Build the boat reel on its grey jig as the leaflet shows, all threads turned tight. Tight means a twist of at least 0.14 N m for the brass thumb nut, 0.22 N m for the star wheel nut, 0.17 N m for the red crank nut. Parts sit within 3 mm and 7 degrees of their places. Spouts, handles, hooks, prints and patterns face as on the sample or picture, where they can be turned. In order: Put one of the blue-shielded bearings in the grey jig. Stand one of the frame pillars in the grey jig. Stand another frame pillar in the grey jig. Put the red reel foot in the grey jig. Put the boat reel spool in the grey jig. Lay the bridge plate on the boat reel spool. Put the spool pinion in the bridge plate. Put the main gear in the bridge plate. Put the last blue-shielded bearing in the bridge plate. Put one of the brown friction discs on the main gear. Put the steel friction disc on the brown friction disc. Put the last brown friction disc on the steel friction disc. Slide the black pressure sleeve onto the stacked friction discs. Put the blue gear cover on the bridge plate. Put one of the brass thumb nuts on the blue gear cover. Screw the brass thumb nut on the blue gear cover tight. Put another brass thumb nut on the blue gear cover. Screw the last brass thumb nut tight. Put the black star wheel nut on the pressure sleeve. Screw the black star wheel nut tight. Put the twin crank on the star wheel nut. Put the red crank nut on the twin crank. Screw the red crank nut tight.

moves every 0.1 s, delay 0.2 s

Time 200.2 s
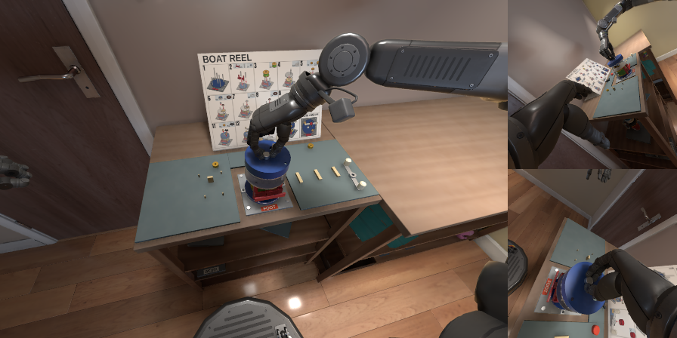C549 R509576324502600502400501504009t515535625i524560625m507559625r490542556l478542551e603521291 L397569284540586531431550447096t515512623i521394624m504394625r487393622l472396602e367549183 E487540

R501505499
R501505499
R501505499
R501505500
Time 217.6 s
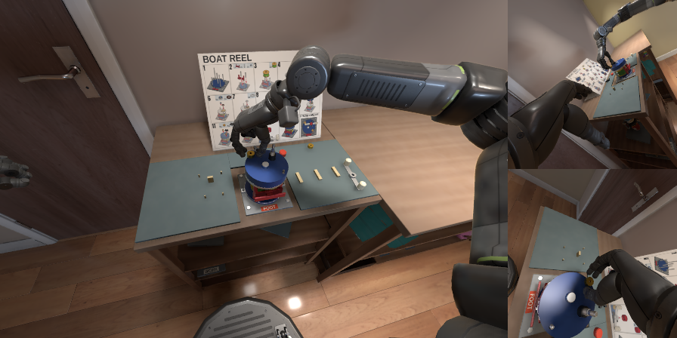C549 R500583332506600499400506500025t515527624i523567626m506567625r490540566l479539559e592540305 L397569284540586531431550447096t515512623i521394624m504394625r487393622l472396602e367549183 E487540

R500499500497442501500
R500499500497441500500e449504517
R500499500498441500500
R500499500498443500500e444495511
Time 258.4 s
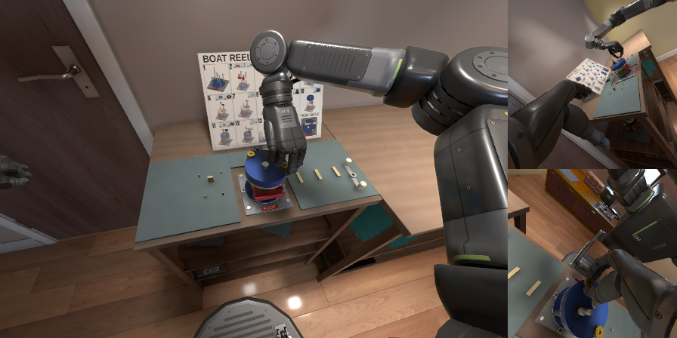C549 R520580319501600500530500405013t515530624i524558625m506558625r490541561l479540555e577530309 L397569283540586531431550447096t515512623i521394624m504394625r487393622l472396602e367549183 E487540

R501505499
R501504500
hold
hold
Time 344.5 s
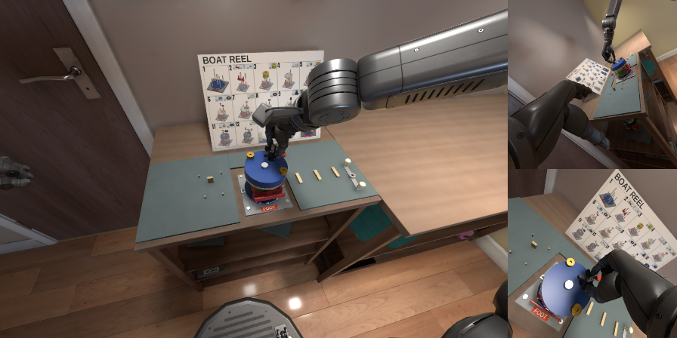C549 R515580332500600499489501599005t513533624i516562625m507545563r490542556l478541551e588499286 L397569284540587531431550447096t515512623i521394624m504394625r487393622l472396602e367549183 E487540

R499498498501562499500t505516495
R498499498500563499500
R498498498500563499500e446499512
R498498498500558500500t503509498i501492498
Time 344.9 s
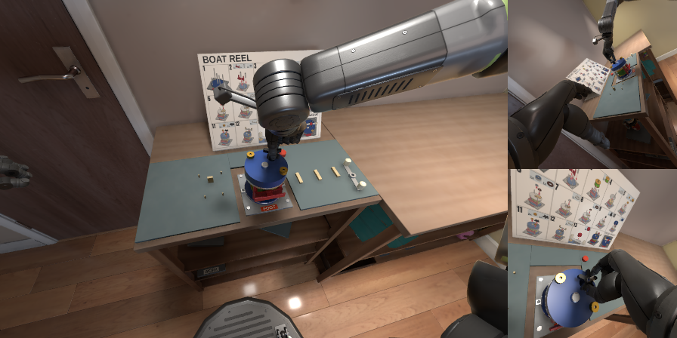C549 R515580331499600500564500577006t514533624i516562625m507545562r490543556l478541551e571503297 L397569284540587531431550447096t515512623i521394624m504394625r487393622l472396602e367549183 E487540

R498498499500548500500t500501500i500499500
R499498500500533500500t500499500i500501500
R500496500500517499500t500498500
R501492499t501497500i500501500
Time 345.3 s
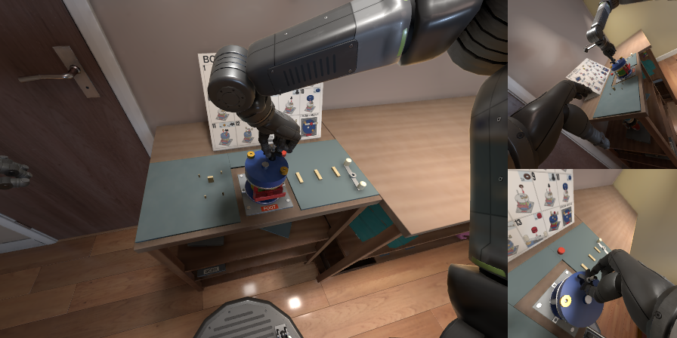C549 R514580331499600500597501526007t513532624i516564625m507545562r490543556l478541551e558504300 L397569284540587531431550447096t515512623i521394624m504394625r487393622l472396602e368549183 E487540

R501487499500501500500t501497500i500502500e498493495
R501486499500495500500t502497500
R502491500500483500500t501497500m500500502r500499501l500499501
R502497500500467500500t501498500m500499506r500499502l501497503
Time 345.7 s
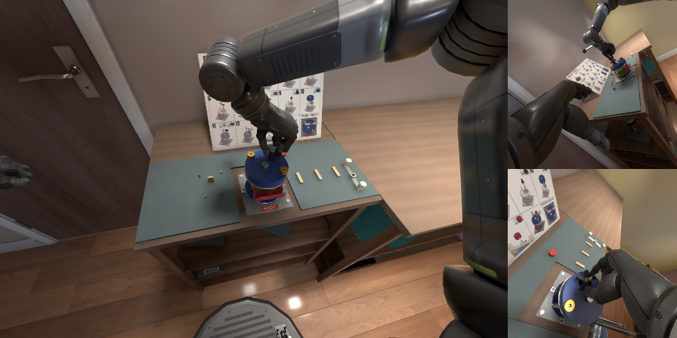C549 R514577331500600500598500518012t513528624i516566625m507545562r490543556l478541551e558503299 L397569284540586531431550447096t515512623i521394624m504394625r487393622l472396602e368549183 E487540

R503499501500452500500i499501500m500498507r500498506l500499504e532496493
R503499500500443500500t501499500m499499507r500499504l501499503
R503498501500439500500m499500506r500499507l501500505e552503489
R503499501500438501500m500501503r500499505
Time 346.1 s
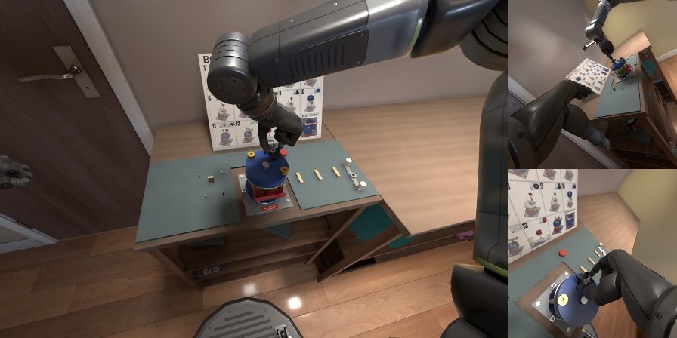C549 R515576331500600500580500560013t514527624i516567625m507543569r490541560l478540554e569501296 L398569284540586531432550447096t515512623i521394624m504394625r487393622l472396602e368549183 E487540

R502499501500437501500m500500502r500499503l500500503e563519487
R501499501500438501500m500500501r500500502l500500502
R501499502501440500500
R501500502501444500500e545532489
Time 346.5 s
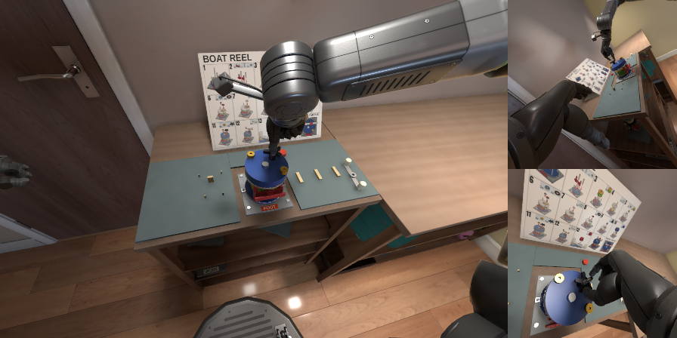C549 R515576332500600499499501600014t515526624i515568625m506543573r490540565l479539559e591508292 L397569284540586531431550447096t515512623i521394624m504394625r487393622l472396602e367549183 E487540

R501500502500448501500
R500500502500451501500
R500499502500453501500
R499499502500453500500e508537511
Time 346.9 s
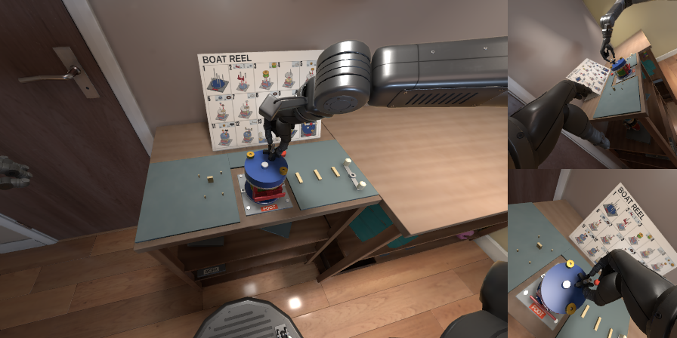C549 R514576332500600500434500575014t515526624i515568625m506543574r490541566l479539559e605520289 L397569284540586531432550447096t515512623i521394624m504394625r487393622l472396602e367549183 E487540

R499499501500451500500e501546519
R500501500500447500500e491548524
R500500500500443500500
R499499500500439500500
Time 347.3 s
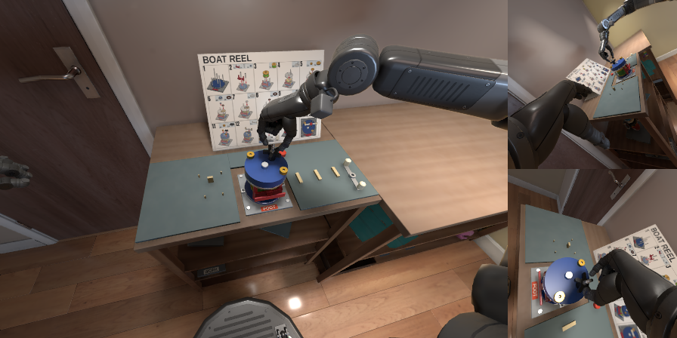C549 R514576333501600500402501521014t515526624i515568625m506543574r490541566l479539559e606535294 L397569284540586531431550447096t515512623i521394624m504394625r487393622l472396602e367549183 E487540

R498498499500437501500
R498499498500437501500e453505528
R498500498501437500500e447498526
R499499498501437500500e445493522
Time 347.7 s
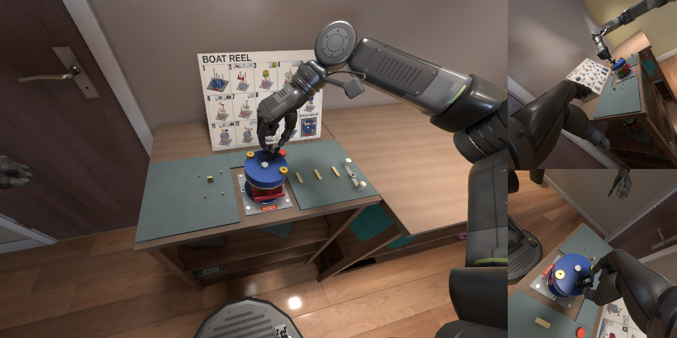C549 R513576333500600500412500452014t515526624i515568625m506543574r490541566l479539559e592542305 L397569284540587531431550447096t515512623i521394624m504394625r487393622l472396602e367549183 E487540

R500499497501438500500
R500499497501441499500e451483511
R500500497501445499500e457463502
R501498497501451499500e463448494
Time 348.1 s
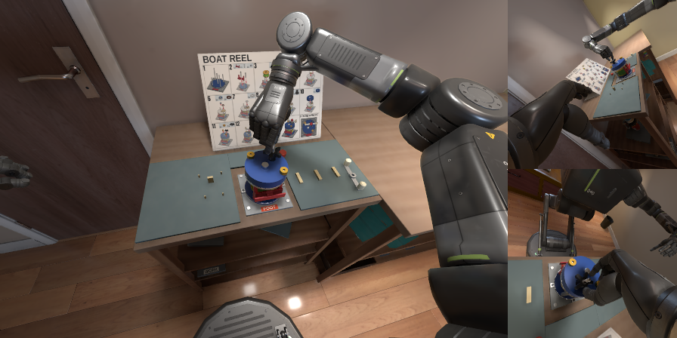C549 R513576332499600500485499401014t515526624i515568625m506543574r490541566l479539559e573539312 L397569283540587531431550447096t515512623i521394624m504394625r487393622l472396602e367549183 E487540

R503498498501458500500e468453491
R503500499500468500500e477466490
R502502499500482500500
R502507499
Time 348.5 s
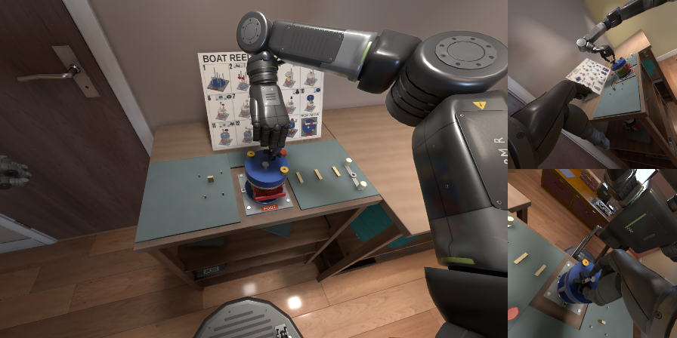C549 R513576331500600500541500409014t515526624i515568625m506543574r490541566l479539559e561522309 L397569284540586531432550447096t515512623i521394624m504394625r487393622l472396602e368549183 E487540

R501510500
R501511500
R501507499
hold
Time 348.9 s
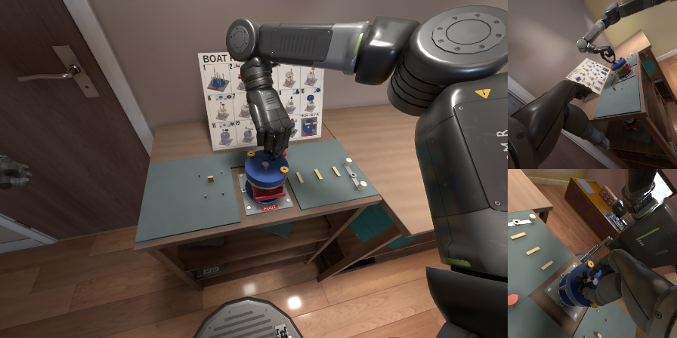C549 R513579331500600500547500412014t514526624i515568625m506543574r490541566l479539559e560522309 L398569283540587531431550447096t515512623i521394624m504394625r487393622l472396602e367549183 E487540

Rt502500500
hold
R501499499500501500500t502501500i500498500
R501499500500510500500t501507500i500495500
R501499500500521500500t501510500e509501499
